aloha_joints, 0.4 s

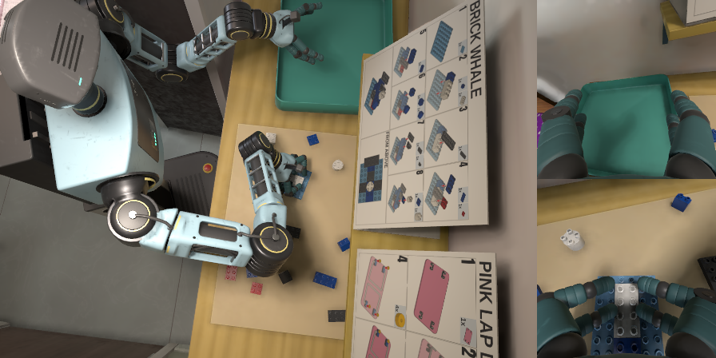R joints 75 32 -114 111 -147 92 41, 460 -173 40, 51 -40 -77, -61 -79 0, 23, tips 19 -20 109, 19 19 109, -19 19 108, -19 -19 108. L joints 17 3 -14 125 -5 -80 82, 577 155 277, 88 -7 -47, -22 -93 -28, 112, tips 19 66 131, 19 -66 131, -19 -66 131, -19 66 131. Torso joints 730. Base. Camera 308 -390 1147, 5 22 -97, 96 -27 -1
[0.302, 0.046, -0.249, 2.177, -0.079, -1.391, 1.434, 1.00, 0.019, 0.066, 0.131, 0.019, -0.066, 0.131, -0.019, -0.066, 0.131, -0.019, 0.066, 0.131, 1.308, 0.551, -1.984, 1.929, -2.565, 1.602, 0.716, 0.21, 0.019, -0.020, 0.109, 0.019, 0.019, 0.109, -0.019, 0.019, 0.108, -0.019, -0.019, 0.108, 0.730, 0.000, 0.000, 0.000]

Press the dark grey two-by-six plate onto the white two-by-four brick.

[0.299, 0.046, -0.250, 2.179, -0.081, -1.391, 1.435, 1.00, 0.019, 0.066, 0.131, 0.019, -0.066, 0.131, -0.019, -0.066, 0.131, -0.019, 0.066, 0.131, 1.350, 0.641, -1.986, 2.030, -2.558, 1.600, 0.687, 0.24, 0.019, -0.022, 0.110, 0.019, 0.022, 0.109, -0.019, 0.020, 0.109, -0.019, -0.021, 0.109, 0.730, 0.000, 0.000, -0.001]
